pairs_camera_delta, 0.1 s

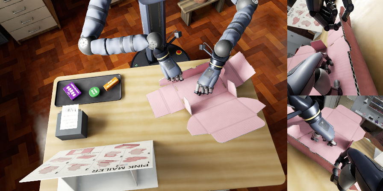R 163 -90 1032, 28 34 90, 46 77 -44, 0, tips 17 37 106, 19 52 108, 7 45 63, -10 43 56, -22 42 51. L 299 -24 1037, 27 61 75, 76 -61 23, 28, tips 15 -18 106, 16 -77 106, 7 -43 74, -10 -41 66, -22 -39 59. Camera 943, -10 -44 -89

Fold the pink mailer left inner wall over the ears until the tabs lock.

R: position x=+2 y=+2 z=-2 rotation rx=+0.3 ry=-0.1 rz=-0.1 thumb thumb_x=+0 thumb_y=-1 thumb_z=+0 index index_x=+0 index_y=+1 index_z=+1 middle middle_x=+0 middle_y=+0 middle_z=+0 ring ring_x=+0 ring_y=-1 ring_z=+0 little little_x=+0 little_y=+0 little_z=+0 | L: position x=+3 y=+9 z=+21 rotation rx=+0.9 ry=+0.1 rz=+0.1 grip=+2 thumb thumb_x=+2 thumb_y=+2 thumb_z=+1 index index_x=+0 index_y=-1 index_z=+2 middle middle_x=+0 middle_y=+0 middle_z=+0 ring ring_x=+0 ring_y=+0 ring_z=+0 little little_x=+0 little_y=+0 little_z=+0
